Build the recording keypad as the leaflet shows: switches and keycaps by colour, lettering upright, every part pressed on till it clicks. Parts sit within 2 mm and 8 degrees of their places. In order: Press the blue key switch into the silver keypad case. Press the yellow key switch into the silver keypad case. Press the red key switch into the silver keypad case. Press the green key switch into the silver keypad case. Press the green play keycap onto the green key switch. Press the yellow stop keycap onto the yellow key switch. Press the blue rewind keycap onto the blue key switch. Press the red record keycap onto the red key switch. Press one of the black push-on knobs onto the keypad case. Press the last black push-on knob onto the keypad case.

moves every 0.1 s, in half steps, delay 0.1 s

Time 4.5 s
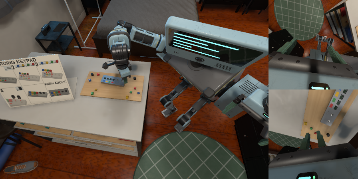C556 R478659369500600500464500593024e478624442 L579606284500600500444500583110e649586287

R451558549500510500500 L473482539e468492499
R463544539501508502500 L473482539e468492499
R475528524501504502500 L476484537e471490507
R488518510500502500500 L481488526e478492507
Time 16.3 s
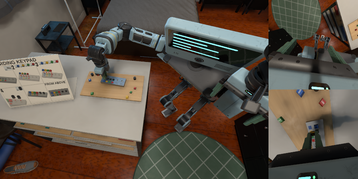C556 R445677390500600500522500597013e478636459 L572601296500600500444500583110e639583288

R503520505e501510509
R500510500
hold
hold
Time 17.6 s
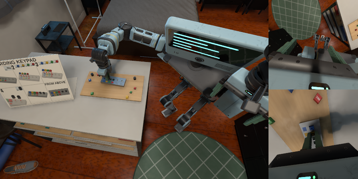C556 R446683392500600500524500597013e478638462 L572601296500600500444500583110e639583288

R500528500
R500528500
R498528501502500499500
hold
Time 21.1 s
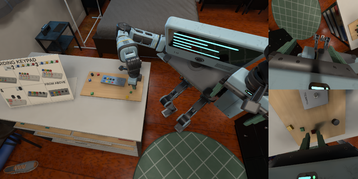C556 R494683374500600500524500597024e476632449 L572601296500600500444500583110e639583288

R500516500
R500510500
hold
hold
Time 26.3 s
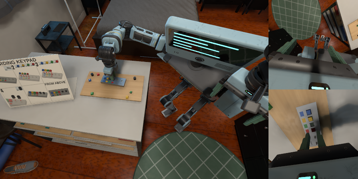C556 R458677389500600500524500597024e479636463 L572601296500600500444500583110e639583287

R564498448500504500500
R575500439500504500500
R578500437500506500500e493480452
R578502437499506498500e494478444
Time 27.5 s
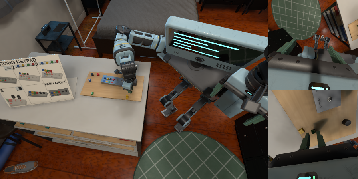C556 R487683366500600500531500595024e475632442 L572601296500600500444500583110e639583287

hold
R500502500
R498512501
R499520503
R501520502
R500516500
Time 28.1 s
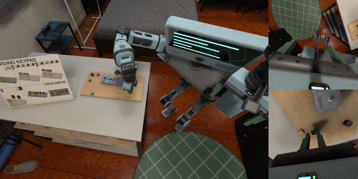C556 R487685366500600500531500595024e475633442 L572601296500600500444500583110e639583287

R500510500
R500504500
hold
R500500500500500500476
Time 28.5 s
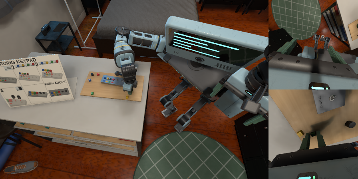C556 R487687366500600500531500595024e475634442 L572601296500600500444500583110e639583287

hold
hold
hold
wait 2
R500478500
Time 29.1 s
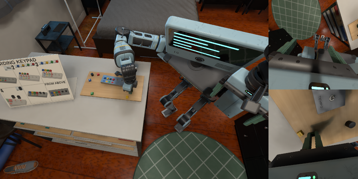C556 R487687366500600500531500595013e475634442 L572601296500600500444500583110e639583287

R498454501
R490446507
R477454515
R456474531500498500500e506494534
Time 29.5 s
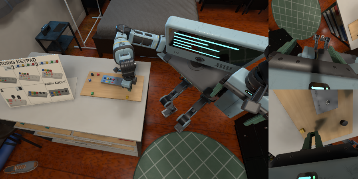C556 R486679366500600500531500595013e476631443 L572601296500600500444500583110e639583287

R440492544500496500500e506502546
R430500551500496500500
R429500552500496500500
R429500552500496500500
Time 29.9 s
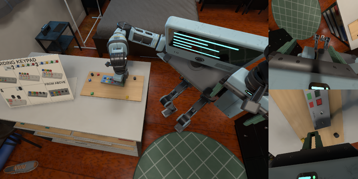C556 R472676376500600500528500596013e477632451 L572601296500600500444500583110e639583287

R429500552501496502500
R429500549501496502500
R435502547500496500500e506504524
R451512535
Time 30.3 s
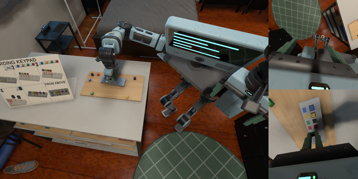C556 R457676387500600500525500597013e478635459 L572601296500600500444500583110e639583287

R468522524501498502500
R483526511
R495518503
hold
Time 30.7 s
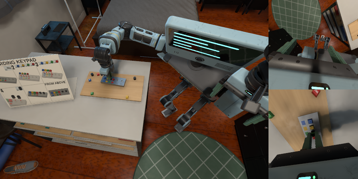C556 R451680391500600500524500597013e479637462 L571601296500600500444500583110e639583287

R502502499
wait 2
R500502500
R500506500
R500508500
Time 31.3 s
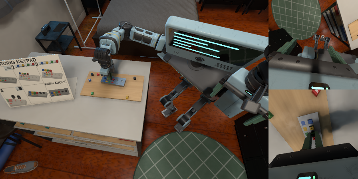C556 R451681391500600500524500597013e478637463 L572601296500600500444500583110e639583287

R500510500
R500514500
R500516500
R500520500
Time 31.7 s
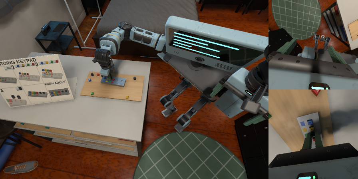C556 R451683391500600500524500597013e478638463 L572601296500600500444500583110e639583287

R500528500
R500528500
R500528500
hold
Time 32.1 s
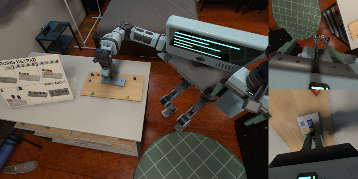C556 R451683391499600500524500597013e478639463 L572601296500600500444500583110e639583287

hold
R500514500
R500504500501500497510
R500502500501500497508
R500500500500500500500
hold
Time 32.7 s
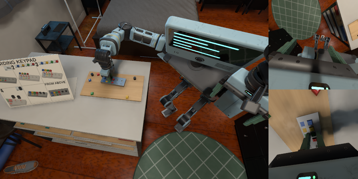C556 R451684391500600500524500597023e478639463 L571601296500600500444500583110e639583287

hold
hold
R500478500
R499456498500502500505
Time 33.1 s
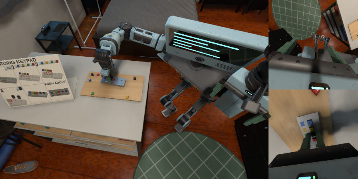C556 R451684391500600500524500597021e478639463 L572601296500600500444500583110e639583287

R492460491500510500500
R482478483500522500500
R465492468500542500500e491482458
R450498456500560500500
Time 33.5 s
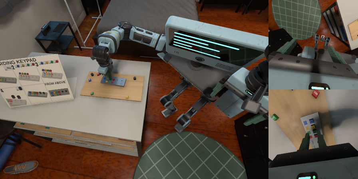C556 R449676390500600500532500595026e478636460 L572601296500600500444500583110e639583287

R443500449500570500500
R442502447500572500500
R442500447500572500500
R440500449499572503500
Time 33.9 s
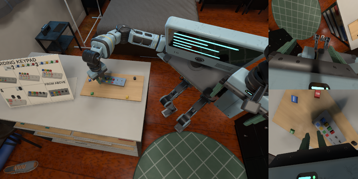C556 R437676379501600500573499569026e475633445 L572601296500600500444500583110e639583288

R442502447499570503500
R447504451501566502500
R459518463501550502500
R473532477499532503500
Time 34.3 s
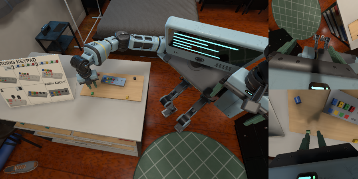C556 R425676368501600500597499523026e475633425 L572601296500600500444500583110e639583288

R485532491498516501500
R493524497
hold
R502504499
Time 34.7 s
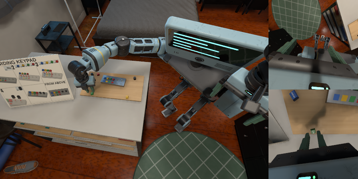C556 R421682365500600500600500508026e476637419 L571601296500600500444500583110e639583288

hold
hold
R500516500500502500500
R500528500
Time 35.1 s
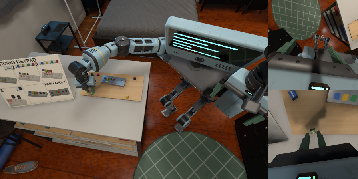C556 R422682365500600500600500508026e475637420 L572601296500600500444500583110e639583288

R500528500
R500516500
R500508500
R500504500
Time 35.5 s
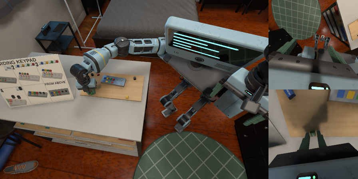C556 R422687365500600500600500508026e475639421 L571601296500600500444500583110e639583287

hold
R500502500500500500474
hold
hold
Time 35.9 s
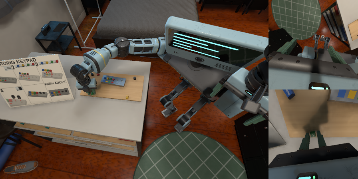C556 R422688365500600500600500508020e475639421 L572601296500600500444500583110e639583287

hold
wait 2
R502476499
R502452499500502500500
R506442506500512500500
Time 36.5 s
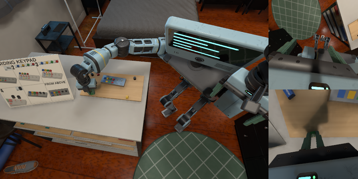C556 R422686365500600500600500508017e475639421 L571601296500600500444500583110e639583287

R513448513500524500500
R524468522500544500500e501472545
R534490530500564500500
R539500537500574500500
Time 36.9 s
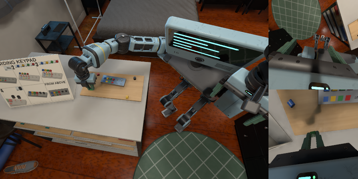C556 R425676367500600500599500489017e476633425 L572601296500600500444500583110e639583287

R541502537499574498500
R541500537501576497500
R540500536502576499500
R540500536500576500500
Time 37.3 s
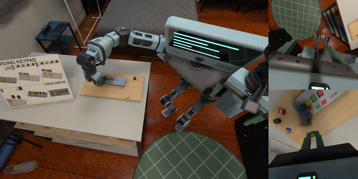C556 R432676374500600500583500444017e475631440 L572601296500600500444500583110e639583287

R541500537499578498500
R540500539499578498500e511494553
R540500536502576499500e515488548
R540500536500574500500
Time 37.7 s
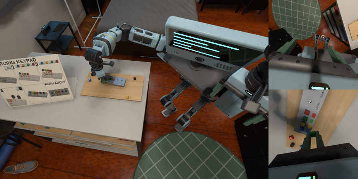C556 R441676382500600500538500408017e477631452 L572601296500600500444500583110e639583287

R537502535500570500500
R528506527499554498500
R517514515501534497500
R509516506502516499500
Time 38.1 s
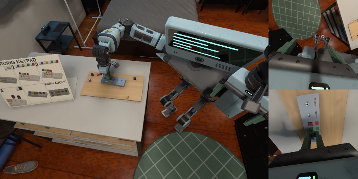C556 R450677391499600499483499401017e480630462 L572601296500600500444500583110e639583287

R503514501
R500508500
hold
hold
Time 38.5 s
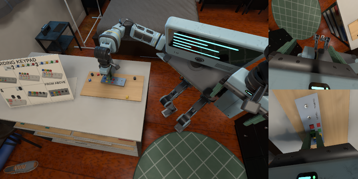C556 R451679391500600500476500403017e480631463 L572601296500600500444500583110e639583288

hold
R500502500
R500506500
R502510499
R502510499
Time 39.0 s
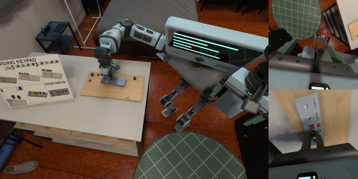C556 R451680391500600500476500403017e480632463 L572601296500600500444500583110e639583288

R500512500
R500514500
R500522500
R500530500
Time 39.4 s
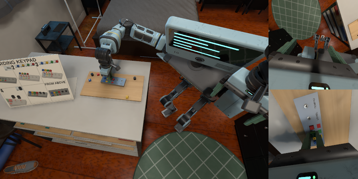C556 R451681391499600500476500403017e480632463 L572601296500600500444500583110e639583288

hold
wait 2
R500514500
R500502500501500497510
R500500500501500497507
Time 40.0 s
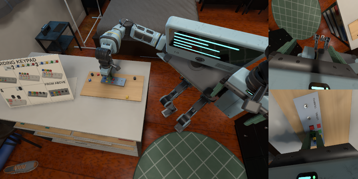C556 R451681391499600500476500403017e480633463 L572601296500600500444500583110e639583287

hold
hold
hold
hold
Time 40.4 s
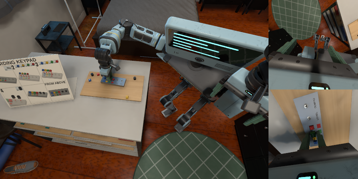C556 R451681391500600500476500403024e480633463 L572601296500600500444500583110e639583288

R500478500
R502460499e505478497
R510470489498498501500
R521490477500496500500
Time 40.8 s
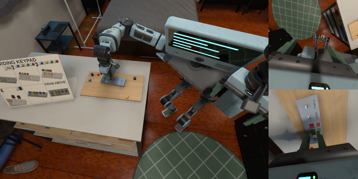C556 R451676391500600500476500403024e480631462 L572600296500600500444500583110e639583288

R535500458500492500500
R548500442500488500500
R558500431500486500500
R559500430500486500500
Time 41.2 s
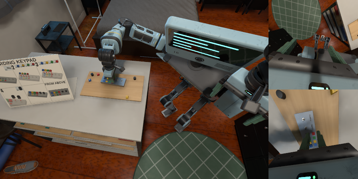C556 R460676381500600500483500401024e479628457 L572601296500600500444500583110e639583287

R559502430500486500500e496478443
R559500430500486500500
R559498433500486500500
R555504438500486500500
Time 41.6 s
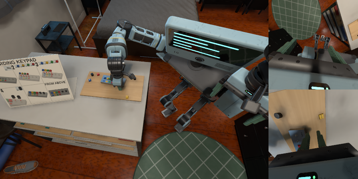C556 R471676368500600500492500400024e478624445 L572601296500600500444500583110e639583288

R540518452499490498500
R525530469499494498500
R512530485
R504522495498498501500
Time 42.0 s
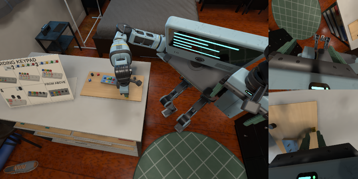C556 R481679357500600500500500400024e477624434 L572601296500600500444500583110e639583287

R500512500
R498506501500500500500
hold
R500500500
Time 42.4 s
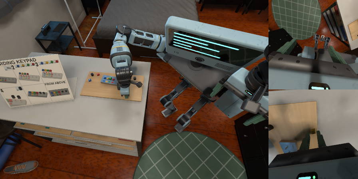C556 R481683357500600500501500400024e477626434 L572601296500600500444500583110e639583287

R500502500
R500514500
R500526500
R500526500
R500518500
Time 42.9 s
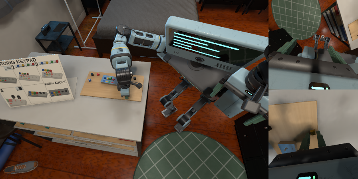C556 R481686357500600500501500400024e476627434 L572601296500600500444500583110e639583287

hold
R500504500
R500502500500500500476
hold
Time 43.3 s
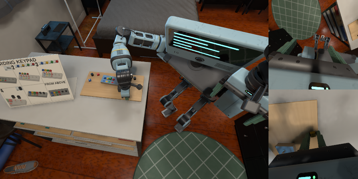C556 R481688357500600500501500400024e476628434 L572601296500600500444500583110e639583287

hold
hold
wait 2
R500476500
R498452501
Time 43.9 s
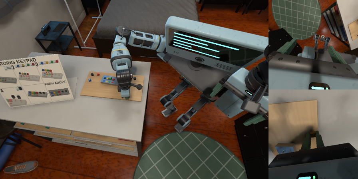C556 R481688357500600500501500400017e476628434 L572601296500600500444500583110e639583287

R490442511500502500500e510470512
R478450524500504500500
R458468545500508500500
R441490560500512500500
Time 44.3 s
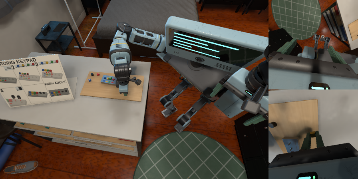C556 R479677359500600500499500400017e478623437 L572601296500600500444500583110e639583287

R432500568500514500500
R430500572500514500500
R431500574502516499500
R430500572500516500500e508508549
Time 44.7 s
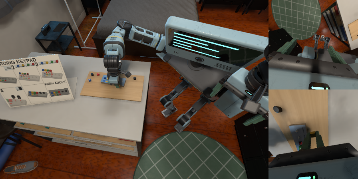C556 R465676373500600499490499401017e478627449 L571601296500600500444500583110e639583287

R433500570501514502500
R437500565501512502500
R452508551500510500500
R469516532500506500500
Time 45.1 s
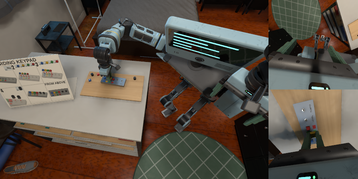C556 R450676388500600500479500402017e480629459 L572601296500600500444500583110e639583287

R485516514
R495514503
hold
hold
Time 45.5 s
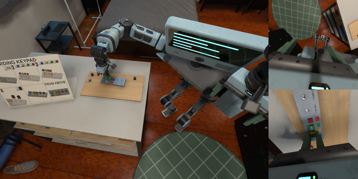C556 R446679393500600500476500403017e480632462 L572601296500600500444500583110e639583287

hold
R500504500
R499508498
R499512498
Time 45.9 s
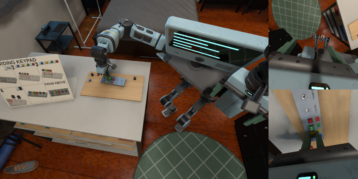C556 R446680393500600500476500403017e480632462 L572601296500600500444500583110e639583287

R500512500
R501512502
R501518502
R501528502
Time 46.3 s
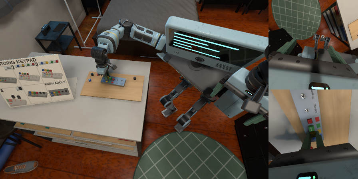C556 R446681392499600499476499403017e480632462 L572601296500600500444500583110e639583287

R501534502
R501536502
hold
hold
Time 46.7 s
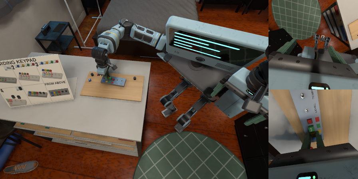C556 R446681392499600499476499403018e479633462 L572601296500600500444500583110e639583287

hold
R501516502
R501502502
R501496502
R501490502
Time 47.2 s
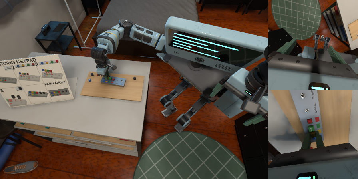C556 R446681392500600500476500403017e479633462 L571601296500600500444500583110e639583287

hold
hold
hold
R500502500
R500504500500502500500
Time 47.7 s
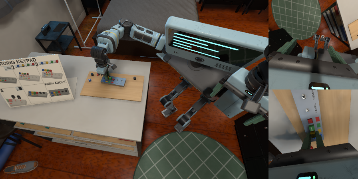C556 R446680393500600500476500403017e480633462 L572601296500600500444500583110e639583288

R500506500
R500510500
R500512500
R500514500
